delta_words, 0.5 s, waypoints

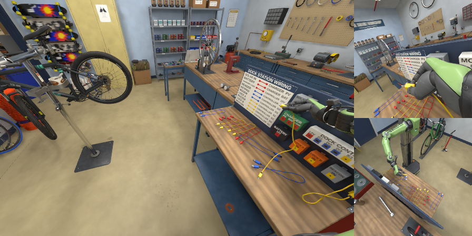R 566 344 509, -52 55 65, 70 -16 70, 0, tips 17 37 123, 16 59 125, 7 45 63, -10 44 56. Base. Head -8 39. Camera 706, 0 63 77, 100 0 0

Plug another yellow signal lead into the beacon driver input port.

R right 38 up 9 away 13 tipaway 8 cw 25 tipright 4t501520492i504478490m500501499r500500499
